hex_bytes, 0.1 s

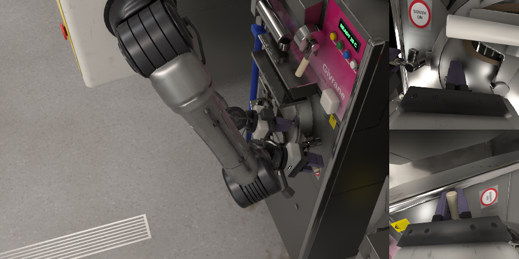R 306 1152 780, 95 30 3, -30 95 0, 17. L 238 1163 930, 95 29 7, -7 0 100, 0. Base. Camera 2049, -3 78 62, 100 3 0

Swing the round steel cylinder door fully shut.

800800800800800800FF87FA803811800800800FFF800800800
